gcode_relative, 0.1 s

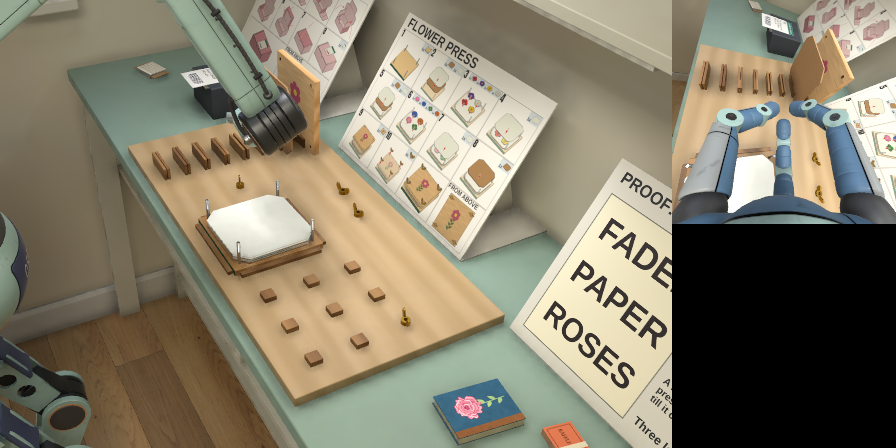R 486 54 981, 16 87 -47, 97 -24 -11, 14, tips 0 -15 146, 14 8 147, -13 7 146. Base. Camera 161 -1090 1632, 31 75 -59, 93 -36 3

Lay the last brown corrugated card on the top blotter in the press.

G91 G1 X11.5 Y18.3 Z5.0 A-3.8 B5.0 C0.4 S14.3
